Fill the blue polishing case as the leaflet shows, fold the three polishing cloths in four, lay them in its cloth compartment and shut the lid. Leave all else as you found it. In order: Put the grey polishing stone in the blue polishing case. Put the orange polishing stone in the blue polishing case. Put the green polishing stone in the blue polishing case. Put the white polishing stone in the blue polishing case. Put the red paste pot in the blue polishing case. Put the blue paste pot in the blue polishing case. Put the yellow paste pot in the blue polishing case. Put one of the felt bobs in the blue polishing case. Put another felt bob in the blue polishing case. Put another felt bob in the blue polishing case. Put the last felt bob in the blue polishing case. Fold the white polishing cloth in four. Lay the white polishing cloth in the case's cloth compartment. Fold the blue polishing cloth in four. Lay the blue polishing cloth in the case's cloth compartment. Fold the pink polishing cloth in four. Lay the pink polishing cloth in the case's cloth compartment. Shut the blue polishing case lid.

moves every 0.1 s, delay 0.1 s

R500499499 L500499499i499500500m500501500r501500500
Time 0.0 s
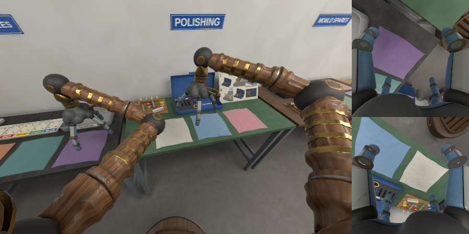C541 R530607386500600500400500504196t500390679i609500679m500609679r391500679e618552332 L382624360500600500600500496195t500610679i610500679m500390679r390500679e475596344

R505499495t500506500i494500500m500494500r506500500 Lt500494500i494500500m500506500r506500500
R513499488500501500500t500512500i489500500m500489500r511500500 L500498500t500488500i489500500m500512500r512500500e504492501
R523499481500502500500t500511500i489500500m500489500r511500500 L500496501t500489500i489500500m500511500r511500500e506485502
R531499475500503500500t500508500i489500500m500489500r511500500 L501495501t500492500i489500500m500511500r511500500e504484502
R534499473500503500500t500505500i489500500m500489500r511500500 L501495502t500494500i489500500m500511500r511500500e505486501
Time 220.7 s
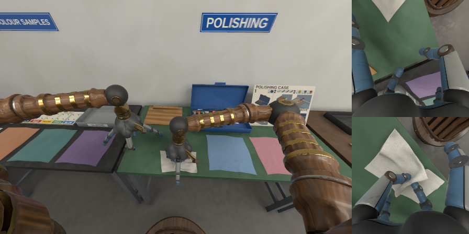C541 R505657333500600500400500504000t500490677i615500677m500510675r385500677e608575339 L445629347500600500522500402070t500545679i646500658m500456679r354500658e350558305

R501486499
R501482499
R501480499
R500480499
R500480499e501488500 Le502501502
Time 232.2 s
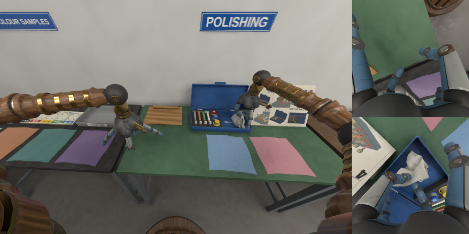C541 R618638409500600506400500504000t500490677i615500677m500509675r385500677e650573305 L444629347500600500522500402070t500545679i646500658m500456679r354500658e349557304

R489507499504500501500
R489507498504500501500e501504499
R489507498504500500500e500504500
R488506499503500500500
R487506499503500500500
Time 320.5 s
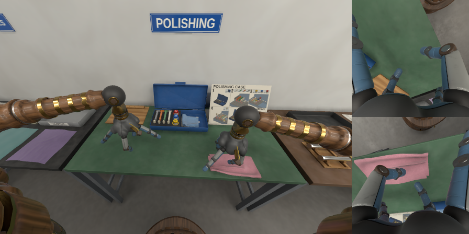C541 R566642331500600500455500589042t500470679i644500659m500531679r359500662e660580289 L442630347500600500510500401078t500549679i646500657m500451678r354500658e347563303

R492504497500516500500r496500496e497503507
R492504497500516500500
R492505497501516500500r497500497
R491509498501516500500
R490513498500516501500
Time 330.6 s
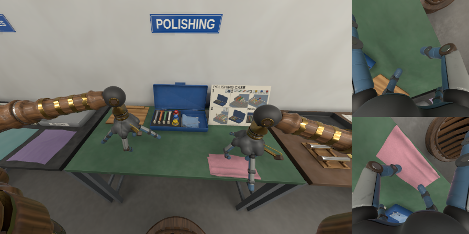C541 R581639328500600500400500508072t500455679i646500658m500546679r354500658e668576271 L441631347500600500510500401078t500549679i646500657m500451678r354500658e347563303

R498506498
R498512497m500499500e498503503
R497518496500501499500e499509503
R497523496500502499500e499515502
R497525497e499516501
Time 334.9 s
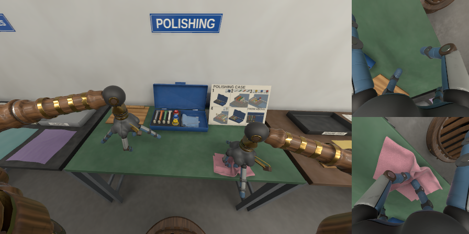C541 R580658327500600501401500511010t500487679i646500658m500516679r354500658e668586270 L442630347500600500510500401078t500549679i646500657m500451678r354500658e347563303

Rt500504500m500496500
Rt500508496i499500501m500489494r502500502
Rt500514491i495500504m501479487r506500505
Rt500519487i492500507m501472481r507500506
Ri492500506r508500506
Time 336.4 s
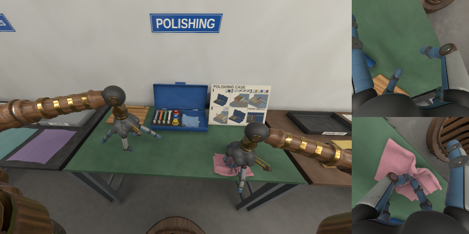C541 R580657326500600501401500511000t500491678i619500676m499512677r380500676e668586270 L441630347500600500510500401078t500549679i646500657m500451678r354500658e347563303

R499481500i497500501
R499472500499499500500
R500469500r501500500
R500468500
R500468500r501500500e499479506
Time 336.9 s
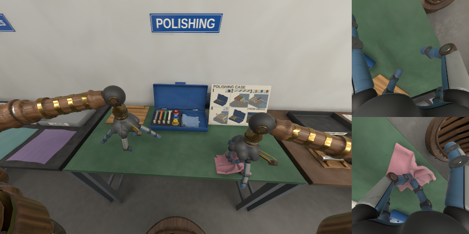C541 R580641327500600500400500510000t500491678i616500677m499512677r382500676e668578271 L441630347500600500510500401078t500549679i646500657m500451678r354500658e347563303

R499469501r503500501e500479506
R496470504e498482510
R492471508500499500500e495482517
R488475512499498500500
R484480516
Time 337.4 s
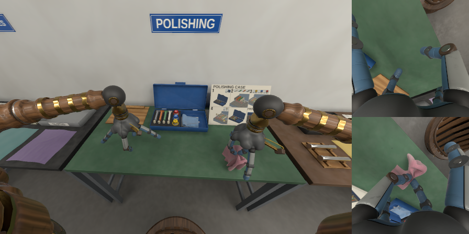C541 R577627330500600500400500508000t500491678i616500677m499511677r385500677e666567278 L441631347500600500510500401078t500549679i646500657m500451678r354500658e347563303

R481483519500499500500
R480486519500498500500
R481486519
R481486519501499501500
R481487519501499501500e485490524
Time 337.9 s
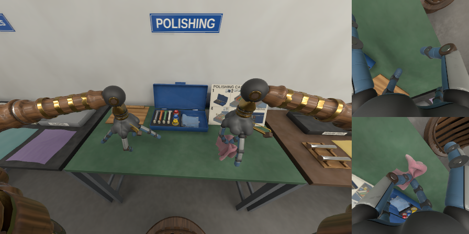C541 R566619341500600499400500506000t500491678i616500677m499511677r385500677e658562294 L442631347500600500510500401078t500549679i646500657m500451678r354500658e347563303

R483489517501498500500
R486490514
R489492510
R494495506
hold
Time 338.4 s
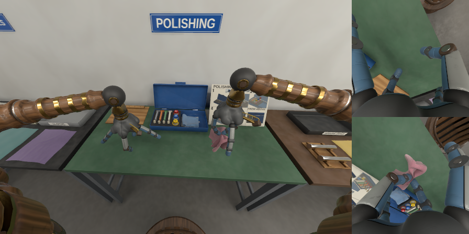C541 R559614349500600500400500504000t500491678i616500677m499511677r385500677e652558303 L442631347500600500510500401078t500549679i646500657m500451678r354500658e348563302

hold
hold
hold
hold
hold
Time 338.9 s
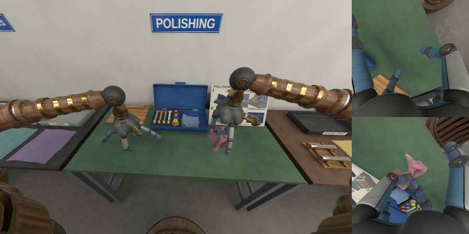C541 R559614349500600500400500504000t500491678i616500677m499511677r385500677e652558303 L442631347500600500510500401078t500549679i646500657m500451678r354500658e347563303

hold
hold
hold
hold
hold
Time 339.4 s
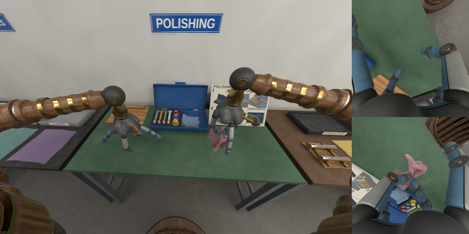C541 R559614349500600500400500504000t500491678i616500677m499511677r385500677e652558303 L442631347500600500510500401078t500549679i646500657m500451678r354500658e347563303

hold
hold
hold
R493500499
R486501499
R478503498
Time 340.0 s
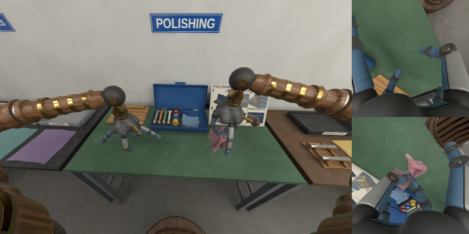C541 R557615349499600500400499504000t500491678i616500677m499511677r385500677e650558305 L441630347500600500510500401078t500549679i646500657m500451678r354500658e347563303

R474503498e482499521
R472503498e480497522
R472503498e480497521
R472503498
R472503498
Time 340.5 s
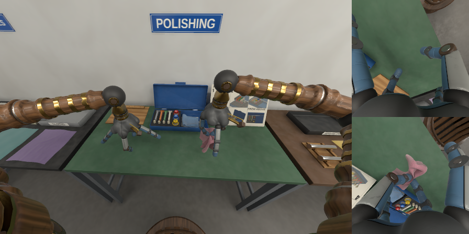C541 R543617348500600500400500504000t500491678i616500677m499511677r385500677e640556317 L442631347500600500510500401078t500549679i646500657m500451678r354500658e348563303

R472504498
R473504498
R473503498e477499518
R473504498
R474508498
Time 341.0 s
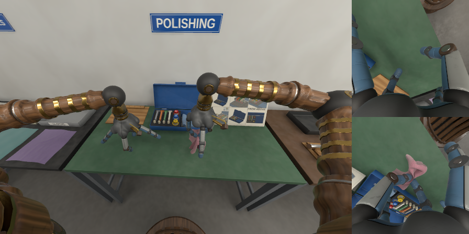C541 R525619348500600500400500504000t500491678i616500677m499511677r385500677e627556327 L442631347500600500510500401078t500549679i646500657m500451678r354500658e348563302

R477512499
R483518499
R490523499e490512507
R499525498e497513502 L501499499
R507524498e506514497
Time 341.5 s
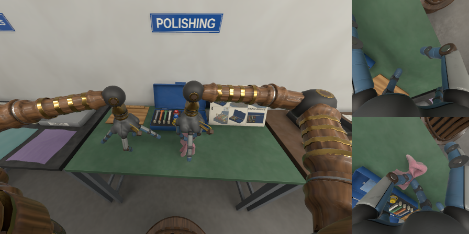C541 R517629348500600500400500504000t500492678i616500677m499511677r385500677e620562332 L442631347500600500510500401078t500549679i646500657m500451678r354500658e348563302

R516519498
R523513498
R527510498500500500500
R528509497
R528509498
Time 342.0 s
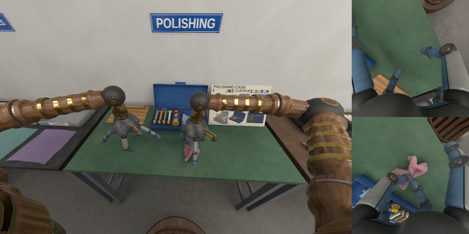C541 R528638347500600500400500504000t500492678i616500677m499511677r385500677e631567325 L442631347500600500510500401078t500549679i646500657m500451678r354500658e347563302

R527509499e521505483
R526511498e519503484
R525513497
R523516498
R522517498
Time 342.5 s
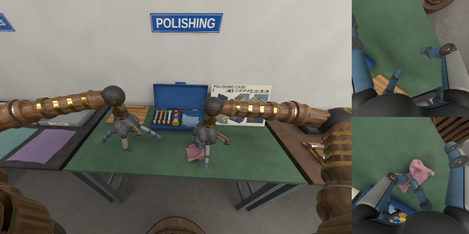C541 R542645347500600500400500504000t500492678i616500677m499511677r385500677e642571315 L442630347500600500510500401078t500549679i646500657m500451678r354500658e347563302

R520516498
R517515498
R512512499
R509508499
hold
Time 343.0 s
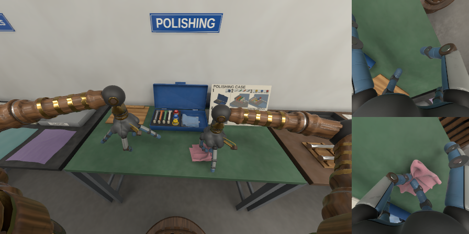C541 R551653347500600499400500504000t500492678i616500677m499511677r385500677e648575308 L441630347500600500510500401078t500549679i646500657m500451678r354500658e347563302

R501500499
hold
hold
R502499499t500516489i503500499m501476484r497500499
R504499499501500500500t500507495i514500493m501486492r485500492
R505499499t500493500i517500491m501503500r478500487
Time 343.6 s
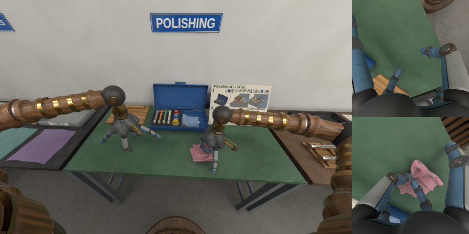C541 R552654347500600500400500504001t500491678i621500675m499511677r380500675e649575307 L441630347500600500510500401078t500549679i646500657m500451678r354500658e347563302

R505499499t500494501i520500487m501504501r479500486e500496499
R505498499t500488501i516500489m500512502r484500489
R506498499t500494501i513500490m500507502r489500492
R507498499t500492500m500508501
R509498499t500498500m500503500
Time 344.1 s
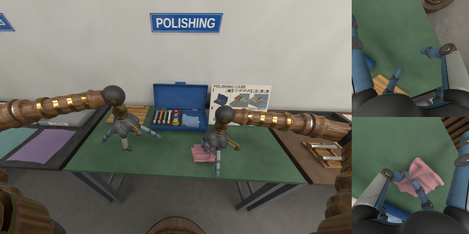C541 R555653347500600500400500504022t500479679i645500659m500520679r354500658e651574305 L441630347500600500510500401078t500549679i646500657m500451678r354500658e347563302

R510497498t500493500m500508500
R511494498t500498500m500503500
R511489499t500493500m500507500
R509485499t500497500m500503500r498500498
R506480499t500492500m500508500
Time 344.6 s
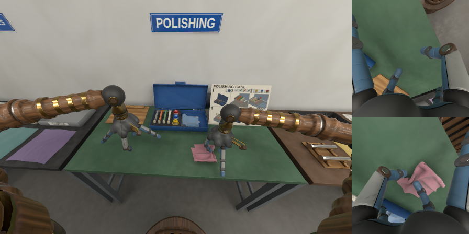C541 R561648346500600500400500504037t500471679i646500658m500528678r356500659e654571300 L441630347500600500510500401078t500549679i646500657m500451678r354500658e347563302

R503475499t500497500m500503500
R499473499t500493500m500508500e497481503
R495473499t500497500m500504500e495481506
R494477499t500494500m500507500
R495482499
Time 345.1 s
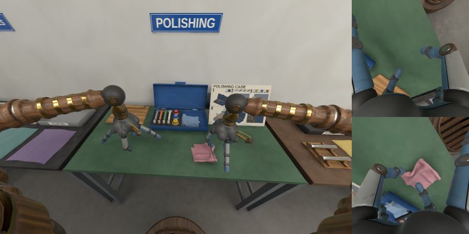C541 R560636346500600501400500504052t500464679i646500658m500535678r356500659e654562301 L441630347500600500510500401078t500549679i646500657m500451678r354500658e347563303

R497490499
R499497499
hold
hold
R504498498500503500500t500502500m500498500r498500498 L508500498t500497500m500502500
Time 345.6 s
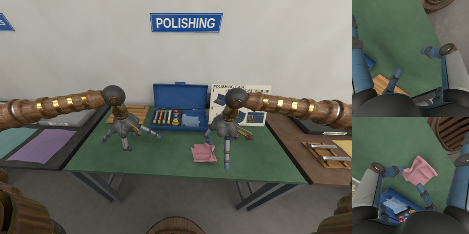C541 R559632346500600500400500504059t500461679i646500658m500539679r356500659e653561301 L441630347500600500510500401078t500549679i646500657m500451678r354500658e347563302

R509496497500507500500t500504500m500496500 L516501496t500492500m500508500
R515495496500510500500m500496500 L525502495t500488500m500511500
R519495495500512500500t500504499i499500501m500493498r498500498 L531503494t500488500m500511500
R519494494500513500500t500501500i500500499m500499500r497500497 L533503494t500488500m500511500e521499527
R519494494500514500500t500505498i499500500m500493497r498500498 L532503494t500488500m500511500
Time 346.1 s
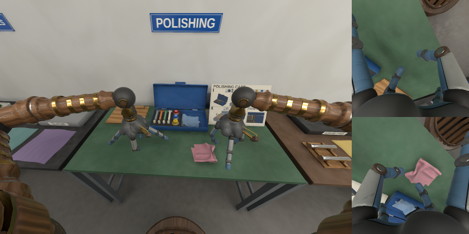C541 R568629344500600500404500526048t500466678i644500660m500534678r357500661e658560293 L457632345500600500511500401046t500531679i646500657m500465679r354500658e356562314

R518494494500514500500t500511496i496500503m500485494r501500501e509493483 L532503494t500495500m500512500
R518493494500513500500t500501500i503500497m500499500r497500497 L532504494t500495500m500505500
R518493495500513499500t500495503i503500497m500507504r495500496 L532504494t500497500m500505500
R518494495499513499500i504500497 L532503494t500496498i499500501m500504498r501500500
R518494495499513500500m500505502 L531503494t500491495i495500505m500514493r503500503
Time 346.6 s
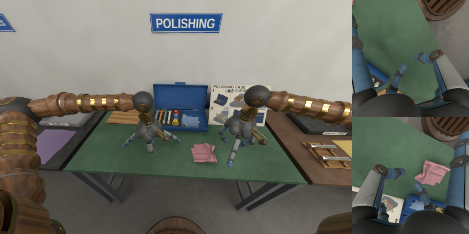C541 R577627342501600500412501548047t500466679i639500664m500533679r355500659e663557283 L473634342499600500511500401030t500524679i646500658m500475679r355500658e370564328

R518495494500513500500t500499500i505500496r499500499 L531504494t500499499i500499500m500502499r500500499e527503521
R516496494500513500500i505500496 L532503494500501499500t500495498i497500503m500508496r503500502e528500520
R514496495500513500500i505500496 L532503494t500490495i495500504m500514492r508500506
R512497496500513500500 L531503494t500486492i492500506m500520488
R511498496500513500500 L530503494t500491495i492500506m500513493r508500506
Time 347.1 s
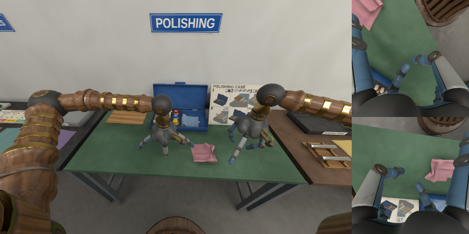C541 R586625340500600500427500569049t500466679i645500659m500534679r354500658e667556274 L491636340500600500510500400000t500511671i639500664m500493668r362500664e387564340

R510499496500513499500e503495491 L530503494t500513507i507500494m500483510r493500494
R510499496500513499500e503495491 L531504494t500514508r491500493
R510499496500513500500e503497490 L531504494t500511506m500484509r492500494
R510499495500513500500 L531503494r496500497
R510499495500513500500 L531503494t500502501
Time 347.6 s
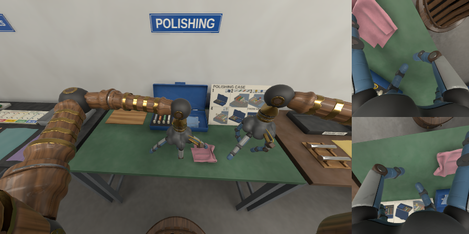C541 R592625338500600500448500585049t500466679i646500657m500534679r354500658e668554267 L509639337500600500510500400027t500523679i645500658m500477679r355500658e405566348

R510499495500513500500 L531503494t500501500e533503510
R510499496500513500500 L531503494e533501508
R510499496500513499500 L530505494e531504507
R510499496500513499500 L528511495e529510506
R510498496500513500500 L524515497e525509504
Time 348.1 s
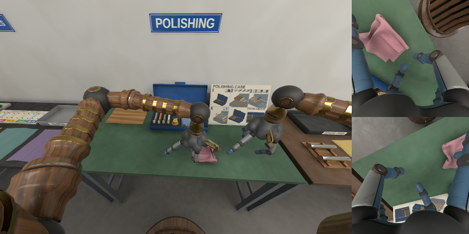C541 R598625336501600500471501596049t500466679i646500657m500534679r354500658e669553261 L526642334500600500510500400028t500524679i645500658m500477679r354500657e424568352

R509499495500512500500 L517521497
R508499496501511500500 L510522498
R506499497501508500500 L504518499
R503499497500505500500 L501513499
R501499498500503500500 L499507498
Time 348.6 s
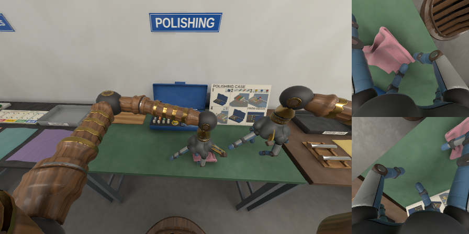C541 R603624334500600500489500599049t500466679i646500657m500534679r354500658e670553255 L532652334500600500510500400028t500524679i645500658m500477679r354500657e430574353

R500499499
hold
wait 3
R498499499
R497498499 L498499500
hold
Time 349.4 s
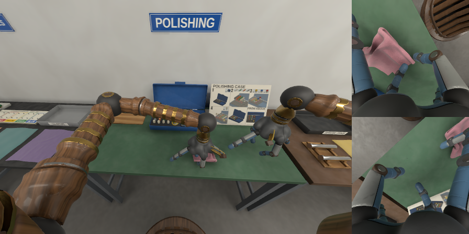C541 R603624334500600500490500599049t500466679i646500657m500534679r354500658e670553255 L531653334500600500510500400028t500524679i645500658m500477679r354500657e429574353

R499499499 L499499499
hold
hold
L499504500
L499508500
L499508500
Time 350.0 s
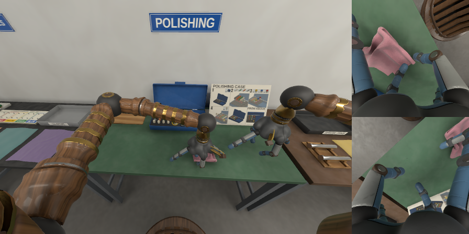C541 R603624334500600500490500599049t500466679i646500657m500534679r354500658e671553255 L531655334500600500510500400028t500524679i645500658m500477679r354500657e429575353

L499506500
L499504499
L499503499
hold
hold
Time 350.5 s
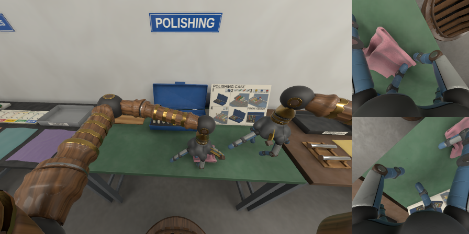C541 R603624334500600500490500599049t500466679i646500657m500534679r354500658e671553255 L531657335500600500510500400027t500524679i645500658m500478678r354500657e429577353

Lm500498501
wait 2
Lt500495500m500503501
hold
Lt500495500m500504501
Lt500495500m500504501
Lt500495500m500504501
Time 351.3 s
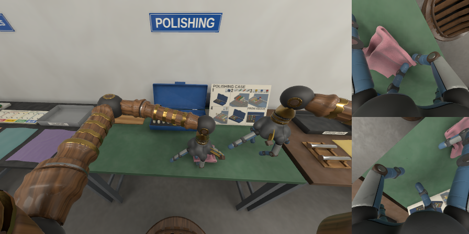C541 R603624334500600500490500599049t500466679i646500657m500534679r354500658e671553255 L531657335500600500510500400016t500519679i645500658m500483678r354500657e429577353

Lt500494500m500504501
Lt500494500m500504501
L499501498500499500500t500494500m500504501
L499502498t500493499m500504500e503498500
Lt500493499m500499500
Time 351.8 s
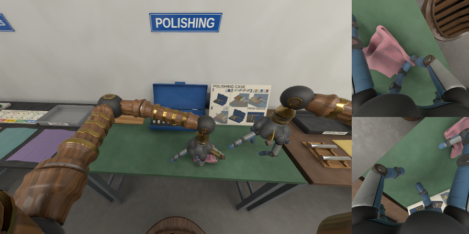C541 R603624334500600500490500599049t500466679i646500657m500534679r354500658e671553255 L532657335500600501511501401001t500511680i645500658m500490679r354500657e430576353

Lt500494499m500501499
Lt500490494i498500502m500513493r503500503
Lt500484489i492500506m500524486r507500506
Lt500478484m500532478r507500506
L499502499i492500506r508500506
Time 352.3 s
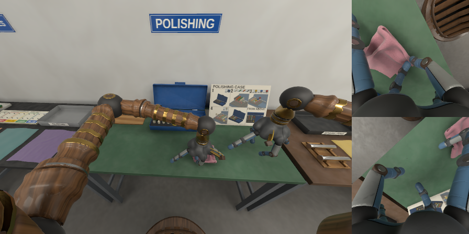C541 R603625335500600500490500599049t500466679i646500657m500534679r354500658e671553256 L532658335500600500511500401000t500509680i640500662m500491679r358500661e430576353

Li492500506m500530479r508500506
Li492500505r508500506
Li492500505r508500505
Li492500505r508500505
Li492500505r508500505
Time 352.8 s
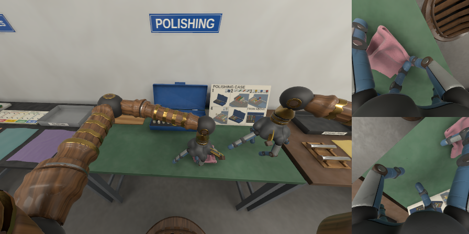C541 R603625335500600500490500599049t500466679i646500657m500534679r354500658e671553255 L532658334500600500511500401000t500509680i629500670m500491678r370500670e430576353

Li491500505r508500505
L499498499i492500504
L500490500i494500503
L500480501i496500502r501500500
L501472502
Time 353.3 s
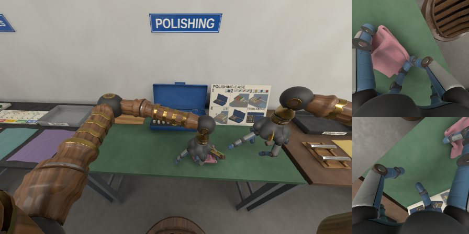C541 R603625334500600500490500599049t500466679i646500657m500534679r354500658e671553255 L532653335500600500511500401000t500509680i617500677m500491678r380500676e429574353

L501468502r501500500e502481501
L502467502500501500500r503500501
L501467502
L501468502r503500501
L502468502r502500501
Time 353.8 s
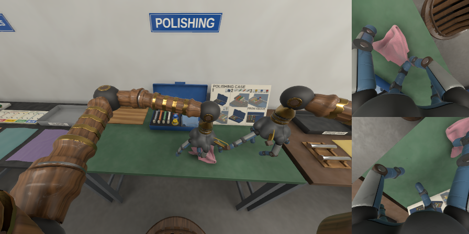C541 R603624334500600500490500599049t500466679i646500657m500534679r354500658e671553255 L533635336500600500510500400000t500509680i616500677m500491678r383500676e430564353

L502468501e506480499
L502468501
L501467501
L501467502
L501468502
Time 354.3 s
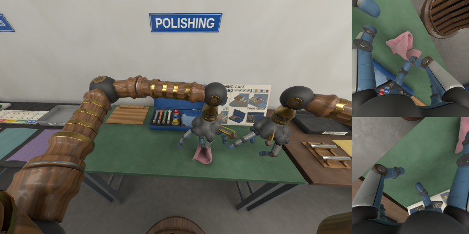C541 R603625334500600500490500599049t500466679i646500657m500534679r354500658e670553255 L534619338500600500510500400000t500509680i616500677m500491678r384500677e431554352

L502468501e506482498
L502468501e506480497
L501468501
L501468501
L501468502
